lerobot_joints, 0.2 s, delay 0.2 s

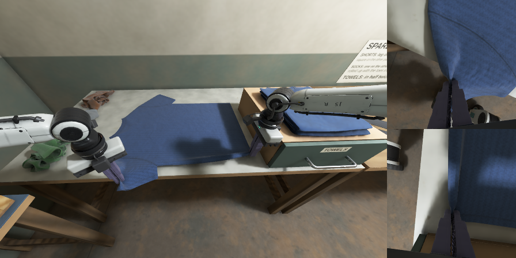R joints 108 43 -124 95 -78 68 -47, 491 -256 834, 1 0 -100, 100 4 1, 4. L joints 105 63 -116 124 89 -76 95, 371 268 843, 1 1 -100, 58 -81 0, 4. Torso joints 316. Base. Head 0 43. Camera 153 0 1290, 73 0 -68, 0 -100 0
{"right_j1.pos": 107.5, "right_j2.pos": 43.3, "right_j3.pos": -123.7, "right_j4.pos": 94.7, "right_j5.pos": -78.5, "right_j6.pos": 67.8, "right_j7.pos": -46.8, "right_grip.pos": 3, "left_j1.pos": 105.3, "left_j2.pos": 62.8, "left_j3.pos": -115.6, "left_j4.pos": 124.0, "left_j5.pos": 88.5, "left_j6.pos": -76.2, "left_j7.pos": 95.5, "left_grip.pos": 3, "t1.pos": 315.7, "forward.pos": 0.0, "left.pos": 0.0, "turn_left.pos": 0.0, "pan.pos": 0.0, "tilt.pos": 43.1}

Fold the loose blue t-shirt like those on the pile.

{"right_j1.pos": 110.3, "right_j2.pos": 49.0, "right_j3.pos": -124.9, "right_j4.pos": 106.3, "right_j5.pos": -82.2, "right_j6.pos": 68.0, "right_j7.pos": -40.5, "right_grip.pos": 0, "left_j1.pos": 106.5, "left_j2.pos": 68.0, "left_j3.pos": -116.2, "left_j4.pos": 133.6, "left_j5.pos": 86.7, "left_j6.pos": -78.2, "left_j7.pos": 100.2, "left_grip.pos": 0, "t1.pos": 315.7, "forward.pos": 0.0, "left.pos": 0.0, "turn_left.pos": 0.0, "pan.pos": -0.2, "tilt.pos": 43.1}
